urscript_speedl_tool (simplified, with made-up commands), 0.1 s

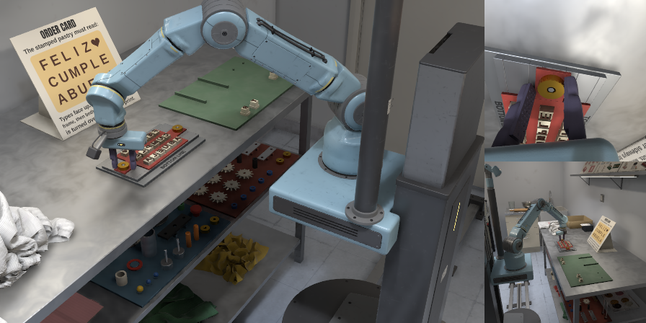R -322 853 1311, -1 100 1, -99 -1 13, 35. Base. Camera 1739, -1 55 84, 100 1 0

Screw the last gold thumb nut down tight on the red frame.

speedl(in_tool([0.031, -0.007, 0.000, -0.02, 0.02, -2.08]), a=5)
rq_move(130)
set_base([0.000, 0.000, 0.00])
